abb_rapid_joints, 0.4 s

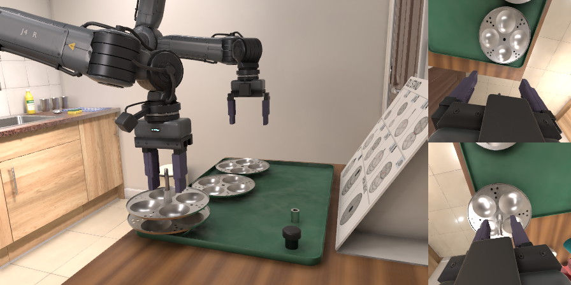R joints -27 16 -7 107 -42 -74 -34, 232 -228 95, 0 0 -100, 100 -3 0, 46. L joints -23 -1 8 111 -47 -87 -52, 278 234 142, 0 0 -100, -100 3 0, 94. Torso joints 696. Base. Camera 526 -768 308, -33 92 -22, 94 33 -4
T_ROB_R: MoveAbsJ [-26.7,15.6,-6.6,106.9,-42.5,-73.8,-34.1], vmax, fine, tool0;
T_ROB_R: g_MoveTo 45.6;
T_ROB_L: MoveAbsJ [-22.6,-1.0,8.0,110.8,-47.3,-87.2,-52.0], vmax, fine, tool0;
T_ROB_L: g_MoveTo 94.0;
Set_torso [696.3];
Set_base [0.0,0.0,0.0];

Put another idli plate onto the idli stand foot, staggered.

T_ROB_R: MoveAbsJ [-26.4,6.9,-5.3,113.6,-49.1,-85.2,-31.8], vmax, fine, tool0;
T_ROB_R: g_MoveTo 94.0;
T_ROB_L: MoveAbsJ [-20.1,11.5,-4.0,99.7,-39.0,-75.2,-45.6], vmax, fine, tool0;
Set_base [0.0,-0.1,0.0];
